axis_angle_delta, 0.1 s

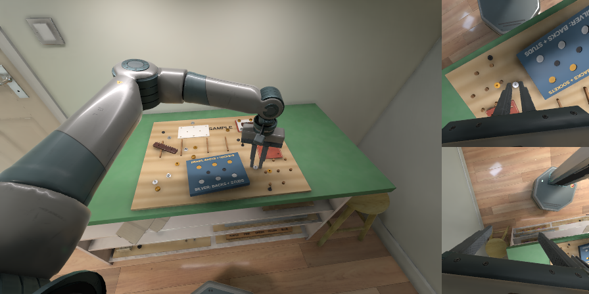R 347 -493 318, 0 0 -100, 0 100 0, 128. L 579 -23 37, 1 0 -100, 0 100 0, 20. Base. Head 12 44. Camera 134 15 543, 70 16 -70, 22 -98 0

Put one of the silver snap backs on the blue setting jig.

right position: 0.0 0.0 0.0; rotation: -0.86 -0.51 0.03 0.1
left position: 0.0 0.0 -0.7; rotation: 0.45 0.89 -0.10 0.1
base: 0.0 0.0 0.0
